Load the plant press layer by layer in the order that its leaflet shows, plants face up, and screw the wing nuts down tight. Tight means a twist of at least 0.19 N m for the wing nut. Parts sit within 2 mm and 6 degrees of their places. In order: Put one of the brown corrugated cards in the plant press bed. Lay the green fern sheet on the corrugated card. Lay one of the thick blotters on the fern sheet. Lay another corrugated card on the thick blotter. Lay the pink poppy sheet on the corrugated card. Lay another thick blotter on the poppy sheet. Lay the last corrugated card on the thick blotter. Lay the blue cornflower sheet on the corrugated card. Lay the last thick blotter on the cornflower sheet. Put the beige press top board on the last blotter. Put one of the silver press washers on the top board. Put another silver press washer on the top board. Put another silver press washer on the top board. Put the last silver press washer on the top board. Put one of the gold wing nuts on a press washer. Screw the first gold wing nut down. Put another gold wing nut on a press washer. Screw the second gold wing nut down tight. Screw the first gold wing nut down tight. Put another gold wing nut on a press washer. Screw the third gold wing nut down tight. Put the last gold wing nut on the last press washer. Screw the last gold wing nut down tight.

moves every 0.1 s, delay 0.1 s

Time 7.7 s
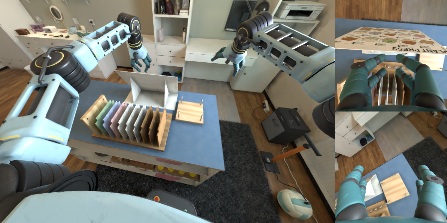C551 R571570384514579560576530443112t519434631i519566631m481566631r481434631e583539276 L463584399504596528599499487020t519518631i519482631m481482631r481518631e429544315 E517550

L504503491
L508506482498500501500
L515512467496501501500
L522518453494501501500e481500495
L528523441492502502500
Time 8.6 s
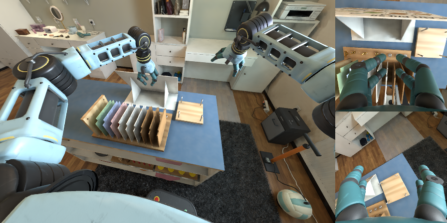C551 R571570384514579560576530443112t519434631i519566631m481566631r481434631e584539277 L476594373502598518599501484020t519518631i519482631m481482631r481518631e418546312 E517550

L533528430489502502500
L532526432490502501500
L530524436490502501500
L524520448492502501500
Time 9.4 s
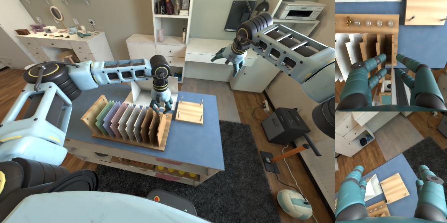C551 R571570384514579560576530443112t519434631i519566631m481566631r481434631e583539277 L492607340500600501598501480020t519518631i519482631m481482631r481518631e420551313 E517550

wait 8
L500501499
hold
hold
L500503499
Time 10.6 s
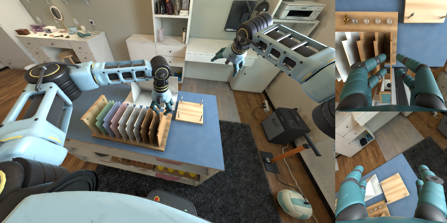C551 R571570384514579560576530443112t519434631i519566631m481566631r481434631e583539277 L492607340500600500598500480020t519518631i519482631m481482631r481518631e420551313 E517550

L500507499
L500514499
L500520499t500495500i500505500m500505500r500495500
L501525499
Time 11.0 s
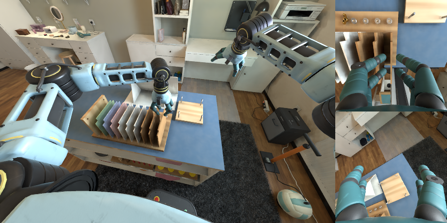C551 R571570384514579560576530443112t519434631i519566631m481566631r481434631e583539277 L492612340500600500598500480015t519515631i519484631m481484631r481516631e420552313 E517550

L500526499t500495500i500505500m500505500r500495500
L500522499500500500500t500495500i500505500m500505500r500495500e504503501
L500516499t500495500i500505500m500505500r500495500
Lt500495500i500505500m500505500r500495500
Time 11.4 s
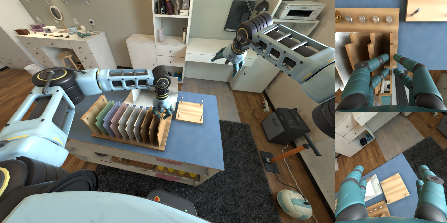C551 R571570384514579560576530443112t519434631i519566631m481566631r481434631e583539277 L492618340500600500598500480004t519509631i519490631m481490631r481510631e421554313 E517550

Lt500495500i500505500m500505500r500495500
Lt500501500i500501500m500501500r500495500
Lt500489494i500518491m500518491r500483491
Lt500477486i500534477m500534477r500468478
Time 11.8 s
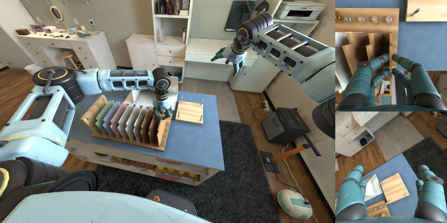C551 R571570384514579560576530443112t519434631i519566631m481566631r481434631e583539277 L492618340500600500598500480001t519508631i519491631m481491631r481508632e421554313 E517550

Lt500470479i500543463m500542463r500459463
hold
Li500541464m500541464r500460465
L500496499
L500490499
L502478499501499500500
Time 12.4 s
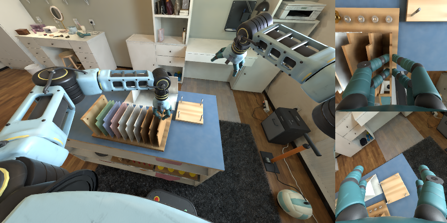C551 R571570384514579560576530443112t519434631i519566631m481566631r481434631e583539277 L492618340500600500598500480000t519506630i519492631m481492631r481506631e421553313 E517550

L504469499502497500500
L512463500507490498500
L521462501511484497500
L533464502517476494500
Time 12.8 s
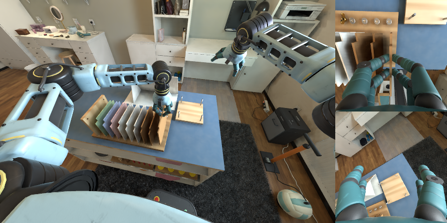C551 R571570384514579560576530443112t519434631i519566631m481566631r481434631e583539277 L495607340501600506599500488000t519506630i519492631m481492631r481506631e421549313 E517550

L541466503521471491500
L545468504523467488500
L546469504524467485500
L544472504523467482500
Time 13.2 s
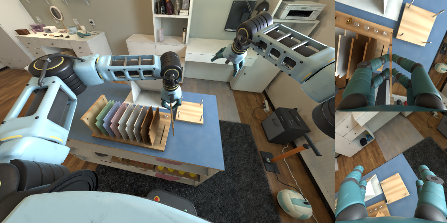C551 R571570384514579560576530443112t519434631i519566631m481566631r481434631e583539277 L506597342505596527598491516000t519506630i519492631m481492631r481506631e429544315 E517550

L541476504523468479500
L534485504523469477500t500473481
L526494505522471475500
L517504507522472473500
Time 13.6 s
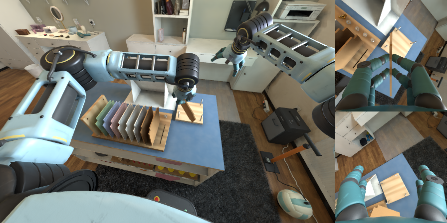C551 R571570384514579560576530443112t519434631i519566631m481566631r481434631e583539277 L520589345511582556579459545000t519506630i519492631m481492631r481506631e438542316 E517550

L511513508521474471500
L508521510520476470500
L508529513519479470500e512526503
L510539518517483472500e513532503
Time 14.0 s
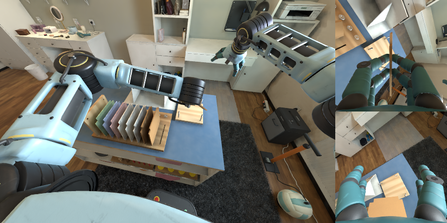C551 R571570384514579560576530443112t519434631i519566631m481566631r481434631e583539277 L523593349514565575551430551000t519506630i519492631m481492631r481506631e441548317 E517550

Re497498500 L511548523516485474500e519530501
L513557527514488477500e525523500
L512560528512491480500e531521497
Re497501501 L510551524509494485500e530513497
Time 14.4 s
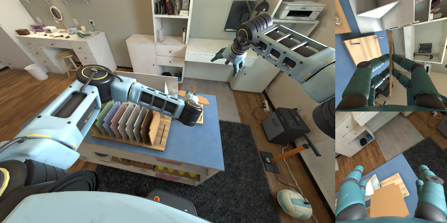C551 R571569384514579560576530443112t519434631i519566631m481566631r481434631e583538277 L528609358517544588517411542000t519506630i519492631m481492631r481506631e449556317 E517550

L507537518506496489500e526504496
L503522509e517499498
hold
L499505501
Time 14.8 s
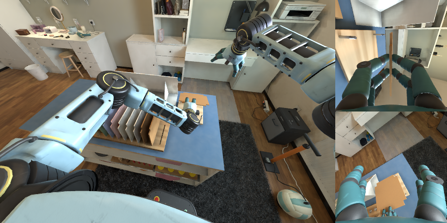C551 R571570384514579560576530443112t519434631i519566631m481566631r481434631e583539277 L530618363518538591507407537000t519506630i519492631m481492631r481506631e455558316 E517550

L499501500500500500500
hold
hold
hold
L499501500t500473482i500541463r500460464
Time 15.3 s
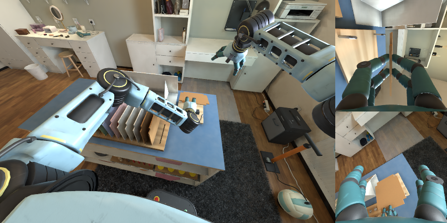C551 R571569384514579560576530443112t519434631i519566631m481566631r481434631e583538277 L530618363518538591507407537000t519506630i519492631m481492631r481506631e456557316 E517550

hold
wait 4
L498504499500501503500t500478487i500537471m500537471r500465471
L497507500499502505500t500481489i500533476m500533476r500468476
L496511500498502506500t500483491i500530479m500530479r500471479
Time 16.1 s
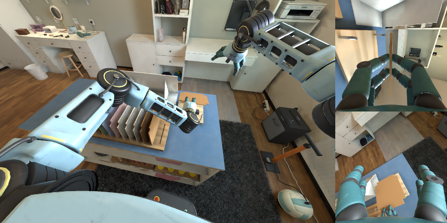C551 R571569384514579560576530443112t519434631i519566631m481566631r481434631e583538277 L529619363517539590511408538000t519507630i519492631m481492631r481507631e456557316 E517550

L497512500498502505500t500485493i500528482m500528482r500473482
L498513499499501504500t500486493i500527483m500526483r500475483
L499512499t500486494i500525485m500525485r500476485
L499509499t500487494i500524486m500524486r500477486
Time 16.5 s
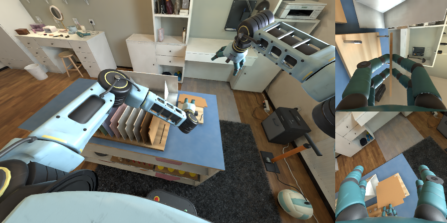C551 R571569384514579560576530443112t519434631i519566631m481566631r481434631e583538277 L529623363517541590515409539000t519507630i519492631m481492631r481507631e456559316 E517550

L500507499
L502504498t500487494i500523486m500523486r500478486
L503504498i500523487m500523487r500478487
L502506498t500488494i500522487m500522487
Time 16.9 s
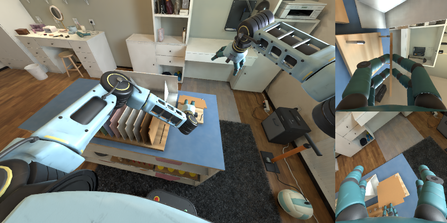C551 R571569384514579560576530443112t519434631i519566631m481566631r481434631e583538277 L529624363517541590515409539000t519507630i519492631m481492631r481507630e457560316 E517550

L501510499
L499515499
L499518500500501500500t500488495r500479488e506504498
L498521500e507503498
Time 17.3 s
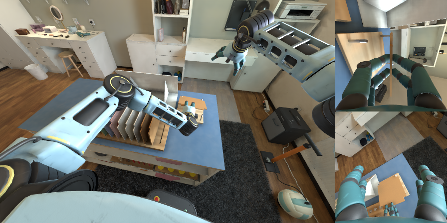C551 R571569384514579560576530443112t519434631i519566631m481566631r481434631e583539277 L530628363517541590515409539000t519507630i519492631m481492631r481507631e458562315 E517550

L498522500e511502497
L498524499e510504497
L498522500e510504497
L499520499e509504497
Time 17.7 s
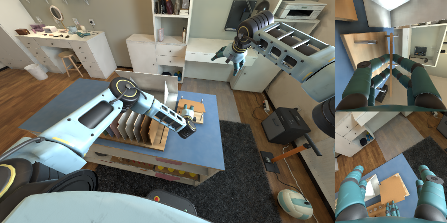C551 R571569384514579560576530443112t519434631i519566631m481566631r481434631e583539277 L529635364517541590515409538000t519508631i519492631m481492631r481507631e462564314 E517550

L499515500e508502497
L501510499500499500500e508501497
L502507498500498499500e507502497
L503509497499497496500e503507498
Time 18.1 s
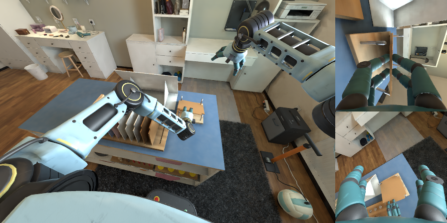C551 R571569384514579560576530443112t519434631i519566631m481566631r481434631e583539277 L529639364517541590515409538000t519507631i519492631m481492631r481507631e465566313 E517550

L501512498498496493500e502508498
L499520497498498494500e505509497
L498527496498500496500e509509495
L498529495e510510494
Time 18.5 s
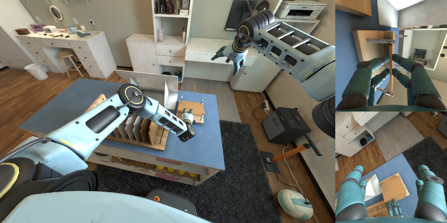C551 R571569384514579560576530443112t519434631i519566631m481566631r481434631e583538277 L530644363517541590508409540000t519507631i519492631m481492631r481507630e466569312 E517550

L498524496e508509495
L499516496499500500500e507505496
Le502501499
hold
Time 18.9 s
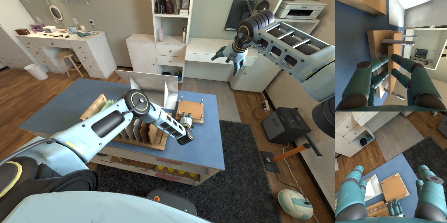C551 R571569384514579560576530443112t519434631i519566631m481566631r481434631e583538277 L529651362517541589508409541000t519507630i519491631m481491631r481507630e469572310 E517550

hold
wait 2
Lt500495498i500512494m500512494r500490495
Lt500501500i500501500m500499500r500499500
Lt500502500i500498500m500498500r500502500
